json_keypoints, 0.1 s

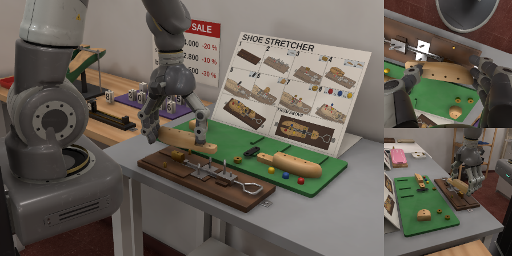R 405 126 96, 0 -9 -100, -51 86 -8, 104, tips 0 -66 176, 30 53 178, 0 61 178, -30 69 178. Camera -159 -745 547, 53 75 -39, 82 -57 1
{"arm": {"points": [404.1, 137.2, 215.7, 436.1, 72.6, 101.4, 373.1, 179.1, 91.0], "thumb": [0.0, -66.1, 176.0], "index": [30.3, 52.5, 178.1], "middle": [0.0, 61.3, 177.8], "ring": [-30.3, 69.5, 177.7]}}

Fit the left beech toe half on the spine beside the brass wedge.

{"arm": {"points": [385.9, 131.3, 207.8, 402.7, 69.5, 92.6, 363.9, 170.8, 84.0], "thumb": [0.0, -56.4, 176.9], "index": [30.3, 53.6, 178.1], "middle": [0.0, 54.3, 178.7], "ring": [-30.3, 59.6, 179.0]}}
